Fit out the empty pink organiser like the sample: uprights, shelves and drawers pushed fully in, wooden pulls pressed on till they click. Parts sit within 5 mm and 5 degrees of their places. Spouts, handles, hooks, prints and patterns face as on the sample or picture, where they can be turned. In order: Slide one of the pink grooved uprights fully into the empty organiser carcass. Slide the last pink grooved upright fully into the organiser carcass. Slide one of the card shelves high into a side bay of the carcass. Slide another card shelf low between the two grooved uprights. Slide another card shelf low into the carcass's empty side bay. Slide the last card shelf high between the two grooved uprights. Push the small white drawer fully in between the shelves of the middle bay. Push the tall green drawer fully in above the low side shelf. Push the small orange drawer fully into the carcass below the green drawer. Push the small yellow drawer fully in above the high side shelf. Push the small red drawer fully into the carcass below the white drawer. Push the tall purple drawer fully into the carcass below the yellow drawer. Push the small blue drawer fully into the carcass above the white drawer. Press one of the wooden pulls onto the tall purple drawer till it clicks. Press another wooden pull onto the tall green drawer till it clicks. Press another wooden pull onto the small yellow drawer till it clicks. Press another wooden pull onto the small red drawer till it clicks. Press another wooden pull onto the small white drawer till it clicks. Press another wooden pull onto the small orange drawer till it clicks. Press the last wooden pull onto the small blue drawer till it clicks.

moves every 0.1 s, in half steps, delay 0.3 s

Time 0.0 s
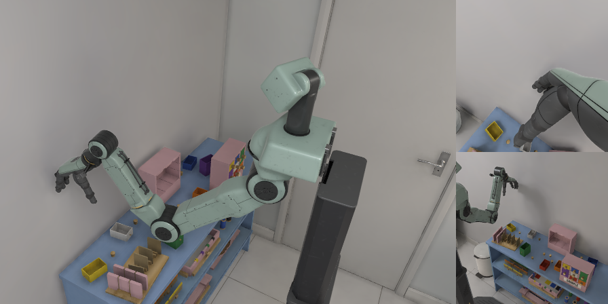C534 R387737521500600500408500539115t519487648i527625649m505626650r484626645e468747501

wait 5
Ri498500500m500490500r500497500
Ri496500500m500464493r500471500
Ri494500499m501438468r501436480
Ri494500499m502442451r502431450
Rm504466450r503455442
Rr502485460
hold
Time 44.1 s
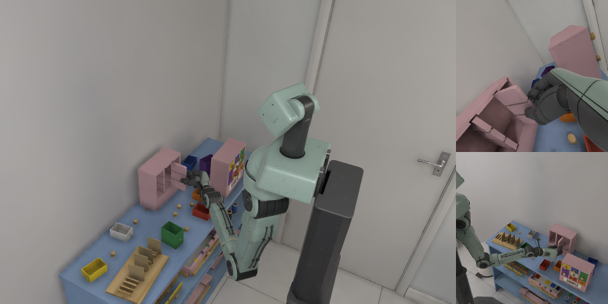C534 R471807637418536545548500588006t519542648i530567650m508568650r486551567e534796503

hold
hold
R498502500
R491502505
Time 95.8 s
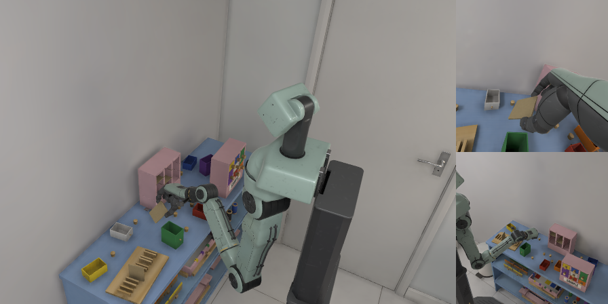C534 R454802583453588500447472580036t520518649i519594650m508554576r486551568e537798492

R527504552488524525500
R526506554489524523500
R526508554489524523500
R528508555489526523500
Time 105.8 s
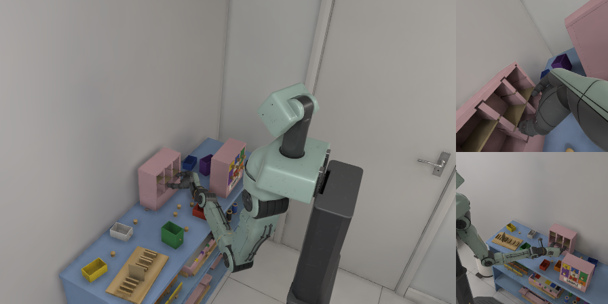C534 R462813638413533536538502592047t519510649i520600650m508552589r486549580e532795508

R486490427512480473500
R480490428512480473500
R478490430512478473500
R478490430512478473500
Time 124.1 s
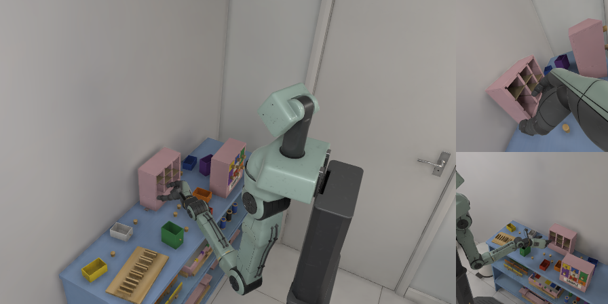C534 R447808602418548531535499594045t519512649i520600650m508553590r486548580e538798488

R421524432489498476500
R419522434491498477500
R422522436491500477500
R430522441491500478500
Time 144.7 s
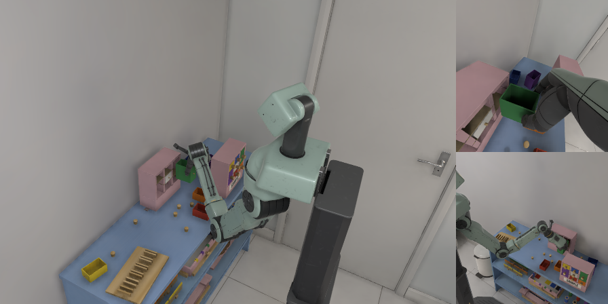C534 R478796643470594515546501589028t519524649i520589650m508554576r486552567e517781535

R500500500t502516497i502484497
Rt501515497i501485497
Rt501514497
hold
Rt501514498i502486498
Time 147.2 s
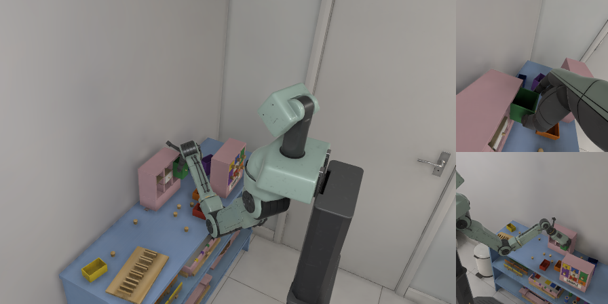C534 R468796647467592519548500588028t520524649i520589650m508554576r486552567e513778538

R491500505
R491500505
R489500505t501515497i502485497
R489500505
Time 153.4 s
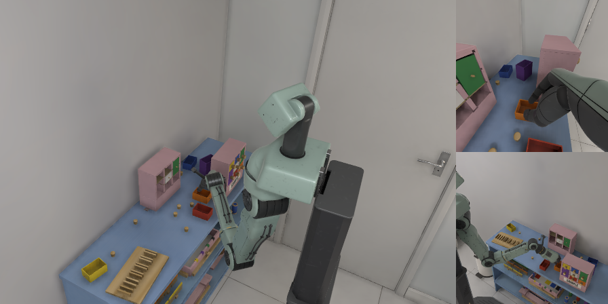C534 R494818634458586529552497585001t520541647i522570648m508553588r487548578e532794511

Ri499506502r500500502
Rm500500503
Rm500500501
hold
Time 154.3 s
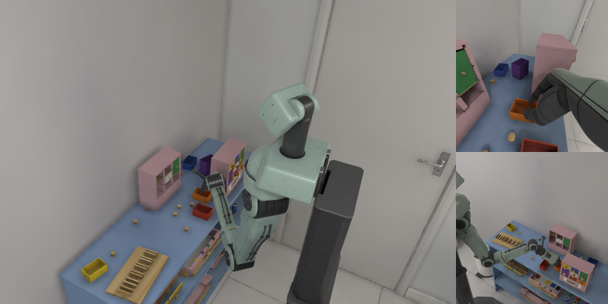C534 R495819634459587529553497585005t520539649i521574650m508552590r486549580e532794511

R500544500
R500536500
R500526500
R500516500
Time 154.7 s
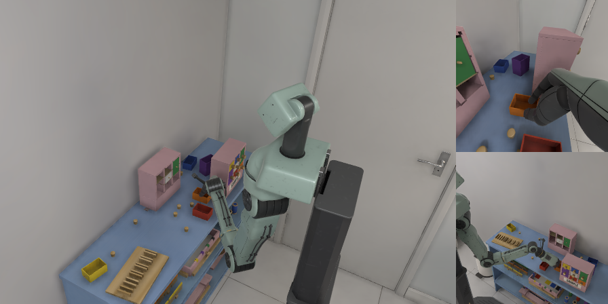C534 R495827634459587528553497585005t520539649i521574650m508552590r486549580e533795509

R500506500
hold
hold
hold
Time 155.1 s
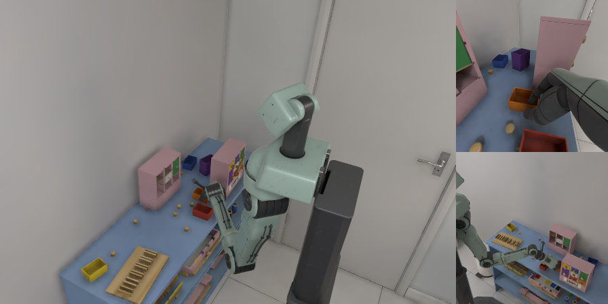C534 R495832634459587528553497585005t520539649i521574650m508552590r486549580e533795509

Rt500505500i501497500
Rt500506500i501495500
Rt500506500
Rt500505500i500495500
Rt500505500i500495500
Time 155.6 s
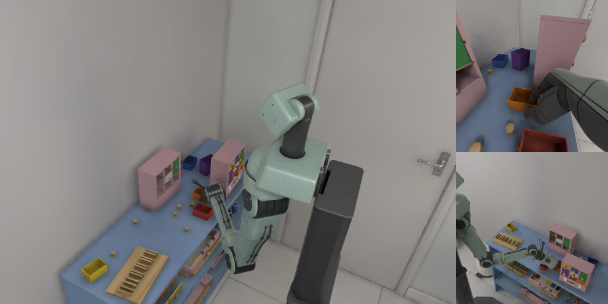C534 R495832634459587528553497585001t520542649i522571650m508552590r486549580e533795509

Rt499505500i500495500
Rt500501499
Rt500505498i501495498m500500499r500500499
Rt501509496i502491496m500499496r500500496
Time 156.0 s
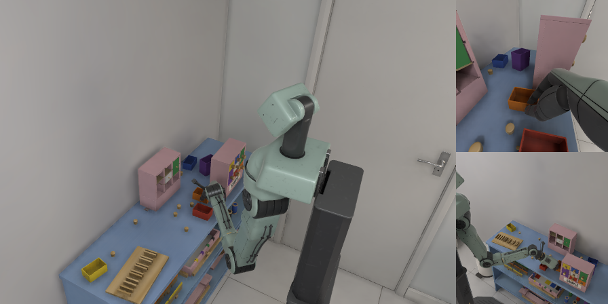C534 R495832634459587528553497585000t520547649i522566651m508552590r486549580e533795509

Rt501513495i502489495
Rt501512496m500500496r500500496
R500496500m500500496r500500497
R500490500m500500496r500500497
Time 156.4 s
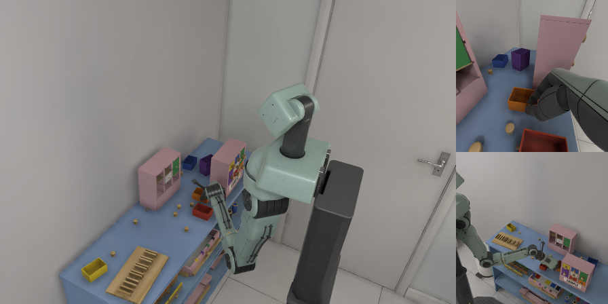C534 R495832634459587528553497585000t520548648i522565650m508552586r487549576e533795509

R494480501m500500496r500501497
R486468502500502500500
R467460505500504500500m500500496r500501497
R446456508500504500500
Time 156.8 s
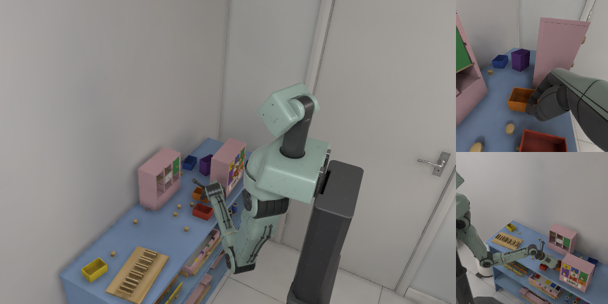C534 R494829634459587528553497585000t520549648i522565650m508552581r486549572e533795509

R430454510500506500500m500501497r500501497
R424454511500506500500
R434460511500506500500
R452474507m500501498r500501499
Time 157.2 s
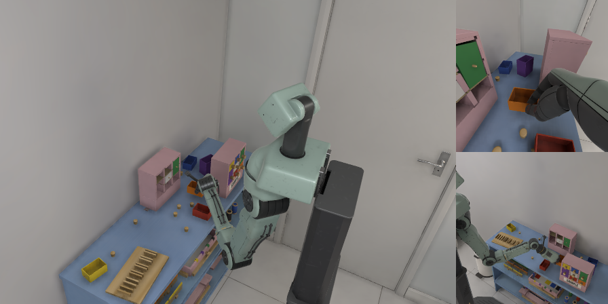C534 R484821636460586530556497583000t520549648i522565650m508552578r486550570e528793515

R473486504
hold
hold
hold
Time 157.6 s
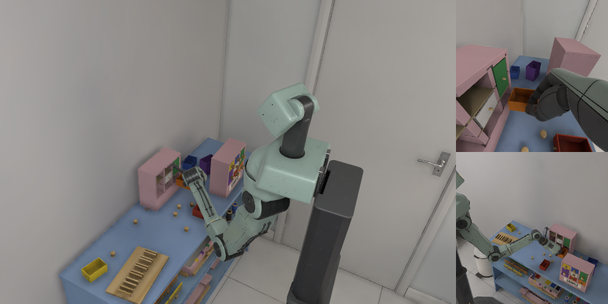C534 R473815638461587531558497581000t520549648i522565650m508554576r486551568e521789520

hold
hold
R498500500500502500500
R494500501502504502500
R490500503
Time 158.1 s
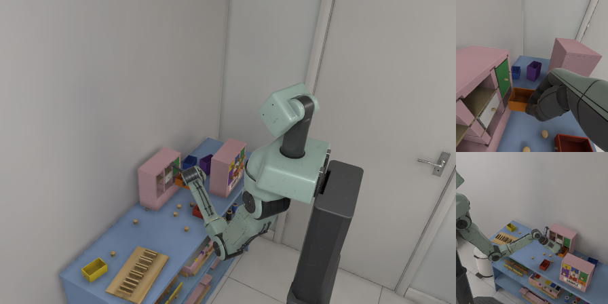C534 R473814638461586531558497581000t520549648i522565650m508554575r486551568e521789520

R488500502502504500500
R489500505502504500500
R491500505
R491500505
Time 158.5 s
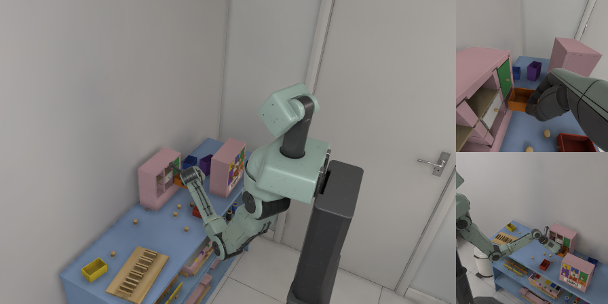C534 R471814638461586533560497580000t520549648i522565650m508554575r486551568e520789521

R491500505
R489500505t503511496
R489498505
R489498505
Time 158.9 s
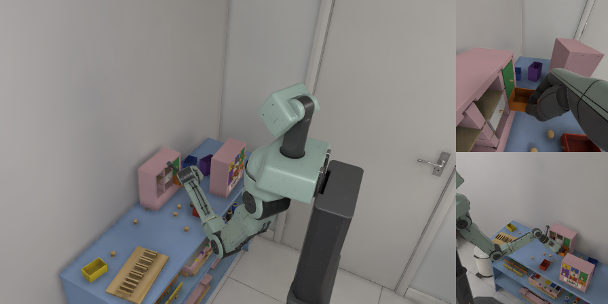C534 R469815640461586534561497579000t520549648i522565650m508554575r486551568e519788522

R491498505
R491500505
R491500505
R491500505
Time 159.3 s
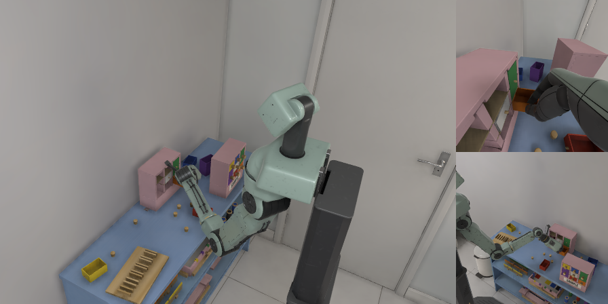C534 R467814641461586534561497579000t520549648i522565650m508554575r486551568e517787523

R491498505
R491498505
R491500505
R489500505
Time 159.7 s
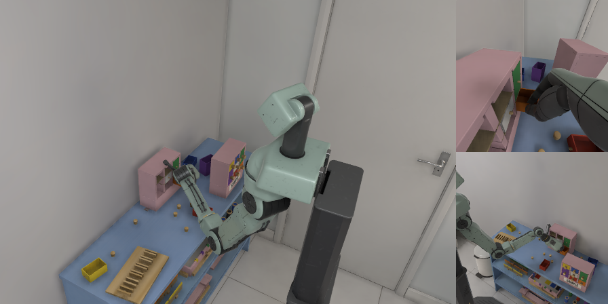C534 R465814642461586534561496579000t520549648i522565650m508554575r486551568e516786525

R489500505
R491500505
R491500505
R492498503
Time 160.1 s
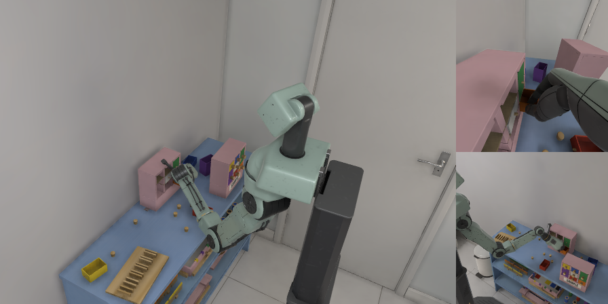C534 R462814643461586534561496579000t520549648i522565650m508554575r486551568e515785526

hold
R498500500
hold
hold
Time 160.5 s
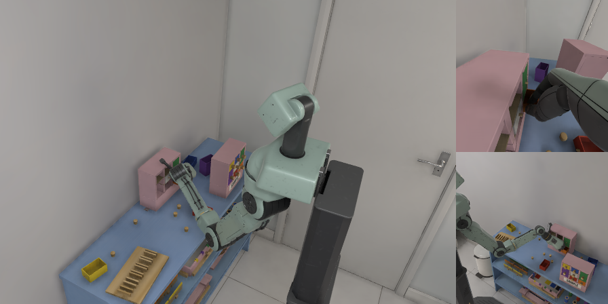C534 R461814644461586534561496579000t520549648i522565650m508554575r486551568e514784527

Rt501507498i501493498
Rt500502500i500498500
Rt500499500i500501500
hold
Rt500499499i500501499
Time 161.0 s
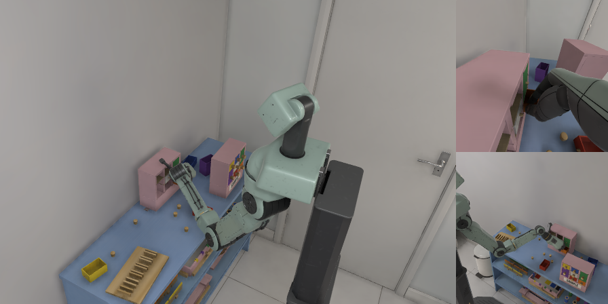C534 R461814644461586534561496579000t520548648i522566650m508554575r486551568e513784527

hold
Rt500496500i499504500
Rt500493500i499507500m500499505r500498504
Rt500494501i499505501r500497507
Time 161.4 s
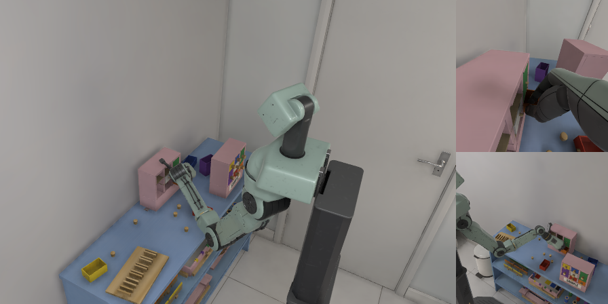C534 R461814644461586534561496579000t520547648i522567650m508554575r486551568e513784527

Rm500499509r500497508
Rm500500506r500499507
Rt500499500m500500503r500500505
R500498500m500500503
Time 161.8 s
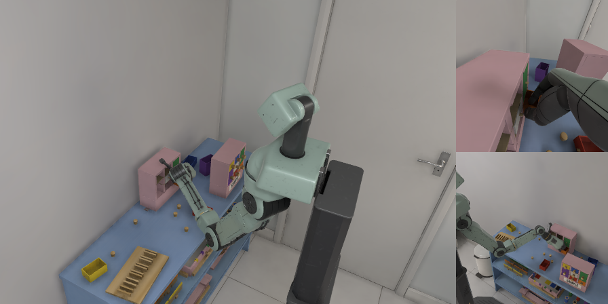C534 R461814644461586534561496579004t519540649i521573650m508553581r487548574e513784527

R505494497
R507484493r500500501
R512474490m499500503
R516464488
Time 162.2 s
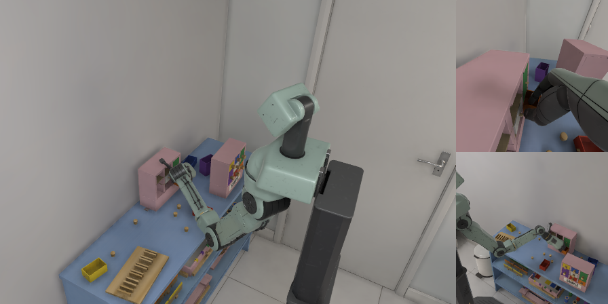C534 R461814644461586534561496579004t520539649i521573651m508552586r486548579e514785527

R518462484
R518460484m500500501
R518460484
R518462484
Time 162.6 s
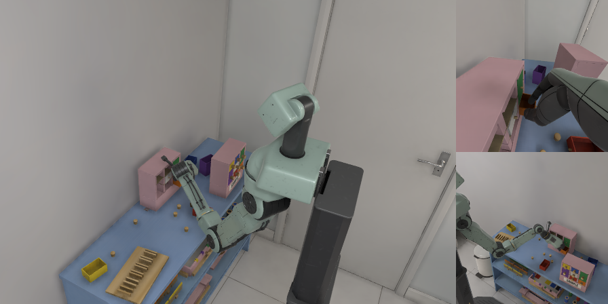C534 R464807641461585534561496579004t520539649i521573651m508552589r486548580e515786525

R522466489
R523478495500502500500
R519506507500504500500
R516530518498506500500
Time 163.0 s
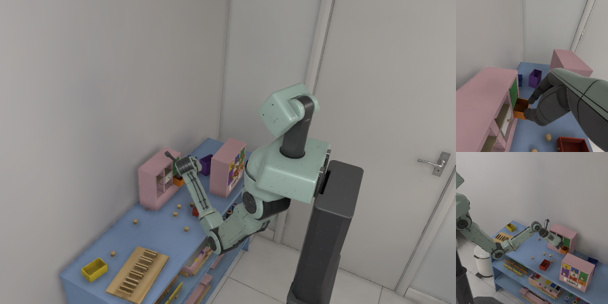C534 R469798637461585534561496579004t520539649i521573651m508552590r486548580e517787524

R515540522500506500500
R515538522500504500500
R515538520500504500500
R513536522500506500500
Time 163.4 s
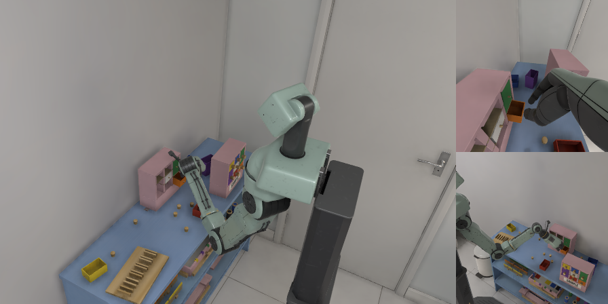C534 R473803641462586535564497577004t520539649i521573651m508552590r486548580e518787525

R509538523500506500500
R501532524502504500500
R489520521
R479508517500502500500
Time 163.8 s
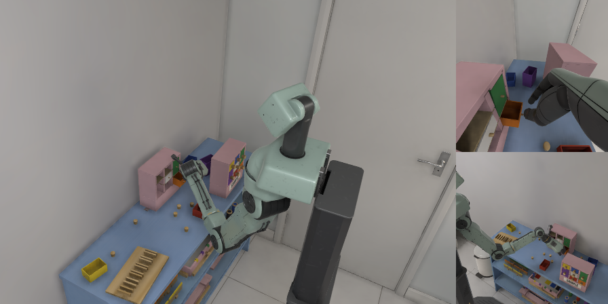C534 R475811646463586536567497575004t520539649i521573651m508552590r486548580e519786526

R474502514
R474500512
R474500512
R474498512
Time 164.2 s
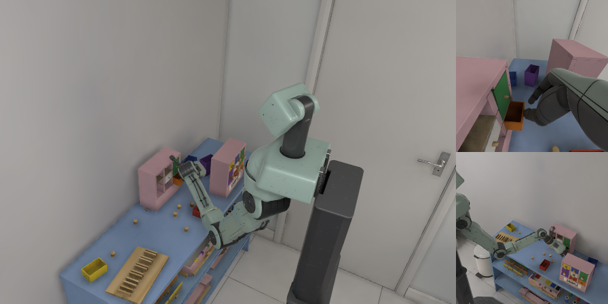C534 R471814650464586537568497574004t519539649i521573651m508552590r486548580e516784530

R478500511
R482498510
R487498506
R492500503
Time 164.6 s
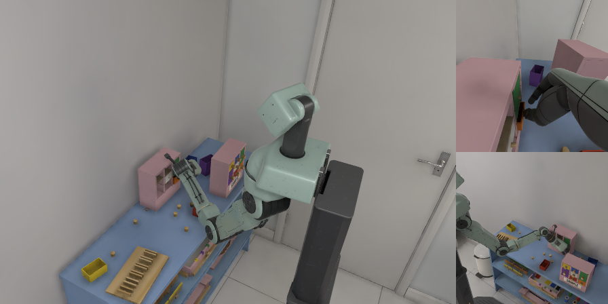C534 R466814653464586537568497574004t519539649i521573651m508552590r486548580e512781533

R496500501
hold
hold
R505500497t502498501
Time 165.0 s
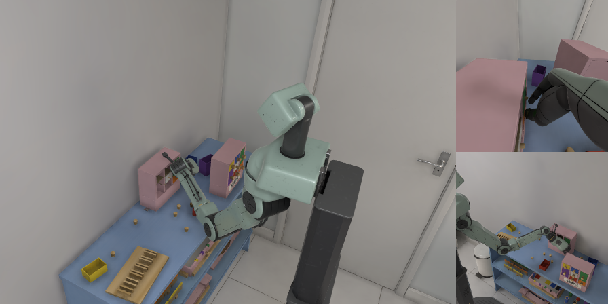C534 R465814654464586537568497574003t518540648i521573651m508552590r486548580e511779534

R513500492t502494501i499504500
R526500486t501491500i499507499
R534500477500500498500t500490500i499510500
R515498456497494490500t500490500i499511500
R485496435497488479500t500490500i499512500
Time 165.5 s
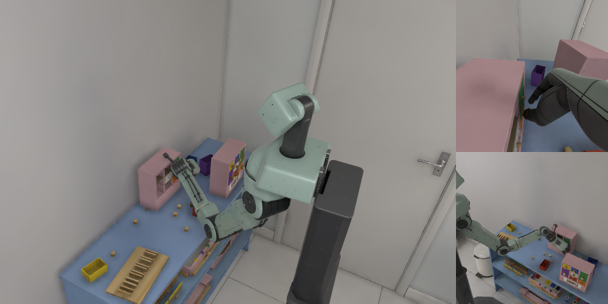C534 R467814652464586537568497574010t520535649i521576650m508552590r486548580e513781532

R463496418496482473500t500489500i500511500
R455498409496480473500t500489500i500511500
R453498406496478473500t500489500i500510500
R453498404496478471500t500493500
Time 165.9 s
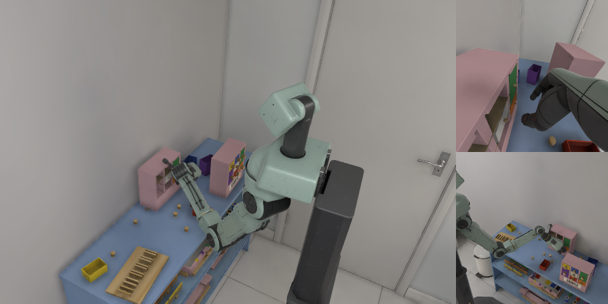C534 R466814639472590533560490579029t520523649i520590650m508552590r486548580e514786524

R451498404496476473500
R449498404496476475500
R449500406496474475500
R447500405496474475500
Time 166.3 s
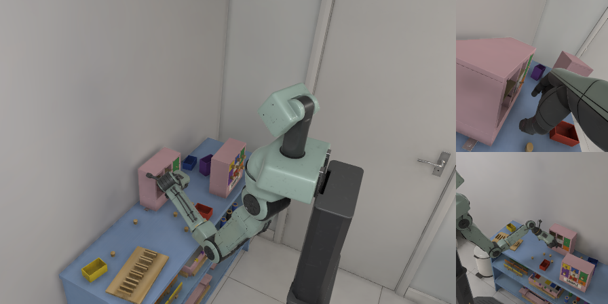C534 R457813618486595527543481588044t520513649i520600650m508552590r486548580e512789514

R445500407496474475500
R442500409495472477500
R440502411497472477500
R438504410497472477500
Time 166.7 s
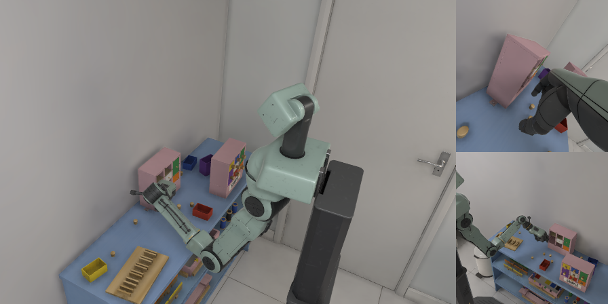C534 R446813597500597524522477595045t520512649i520600650m508552590r486548580e510791506

R438504412497472477500
R437504416497470477500
R437504420499472478500
R438506422499472478500
